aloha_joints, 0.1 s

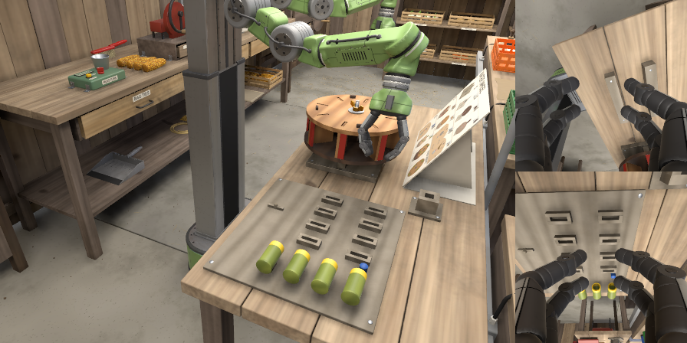R joints 12 16 38 50 117 123 121, 578 -383 980, 0 -35 -94, 100 0 -1, 31, tips 18 -23 147, 18 24 147, -18 23 147, -18 -24 147. L joints 40 -14 78 44 123 150 -120, 399 443 1007, -4 -13 -99, 94 -34 0, 50, tips 18 33 147, 18 -33 147, -18 -33 146, -18 33 147. Torso joints 823. Base. Camera 672 -1249 1414, -37 77 -52, 90 44 1
[0.696, -0.250, 1.356, 0.764, 2.144, 2.613, -2.088, 0.39, 0.018, 0.033, 0.147, 0.018, -0.033, 0.147, -0.018, -0.033, 0.146, -0.018, 0.033, 0.147, 0.203, 0.273, 0.667, 0.875, 2.045, 2.154, 2.117, 0.24, 0.018, -0.023, 0.147, 0.018, 0.024, 0.147, -0.018, 0.023, 0.147, -0.018, -0.024, 0.147, 0.823, 0.000, 0.000, 0.000]

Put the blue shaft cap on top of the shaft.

[0.702, -0.243, 1.351, 0.760, 2.148, 2.610, -2.090, 0.40, 0.018, 0.033, 0.147, 0.018, -0.033, 0.147, -0.018, -0.032, 0.146, -0.018, 0.033, 0.147, 0.199, 0.268, 0.672, 0.877, 2.040, 2.159, 2.117, 0.24, 0.018, -0.023, 0.147, 0.018, 0.023, 0.147, -0.018, 0.022, 0.147, -0.018, -0.023, 0.147, 0.823, 0.009, -0.050, 0.000]
